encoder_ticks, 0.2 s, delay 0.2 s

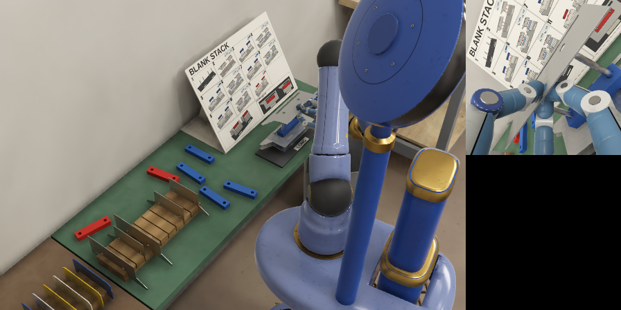R joints 61 39 -35 134 101 100 15, 291 -357 145, 98 -15 -15, -15 1 -99, 0, tips 0 -7 146, 5 4 145, -5 4 145. Torso joints 517. Base. Camera -226 1026 1379, 34 -63 -70, -88 -47 -1
2744,2488,1652,3576,3201,3185,2217,0,0,-7,146,5,4,145,-5,4,145,517,0,0,2048

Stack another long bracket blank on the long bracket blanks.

2782,2516,1700,3566,3202,3183,2197,37,0,20,127,-26,-15,115,25,-15,115,516,0,0,2048
